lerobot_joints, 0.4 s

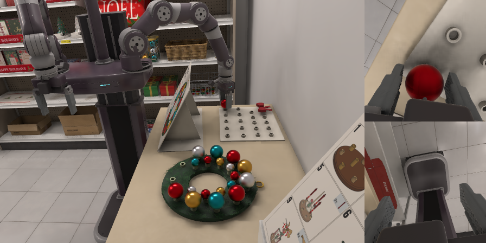R joints -29 5 34 104 0 37 29, 348 -28 262, 0 0 -100, 0 -100 0, 94. L joints 118 53 32 71 1 25 -6, -142 569 43, 1 -1 -100, 92 39 1, 61. Torso joints 819. Base. Camera 1136 501 616, -88 -12 -46, -9 99 -8
{"right_j1.pos": -28.8, "right_j2.pos": 4.7, "right_j3.pos": 34.4, "right_j4.pos": 104.3, "right_j5.pos": 0.0, "right_j6.pos": 36.7, "right_j7.pos": 28.8, "right_grip.pos": 100, "left_j1.pos": 118.3, "left_j2.pos": 52.5, "left_j3.pos": 32.1, "left_j4.pos": 71.0, "left_j5.pos": 0.9, "left_j6.pos": 24.9, "left_j7.pos": -6.1, "left_grip.pos": 64, "t1.pos": 818.9, "forward.pos": 0.0, "left.pos": 0.0, "turn_left.pos": 0.0}

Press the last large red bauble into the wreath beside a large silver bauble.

{"right_j1.pos": -28.8, "right_j2.pos": 4.7, "right_j3.pos": 34.4, "right_j4.pos": 104.3, "right_j5.pos": 0.0, "right_j6.pos": 36.7, "right_j7.pos": 28.8, "right_grip.pos": 100, "left_j1.pos": 118.3, "left_j2.pos": 52.6, "left_j3.pos": 32.1, "left_j4.pos": 70.9, "left_j5.pos": 0.9, "left_j6.pos": 25.1, "left_j7.pos": -6.2, "left_grip.pos": 13, "t1.pos": 818.9, "forward.pos": 0.0, "left.pos": 0.0, "turn_left.pos": 0.0}
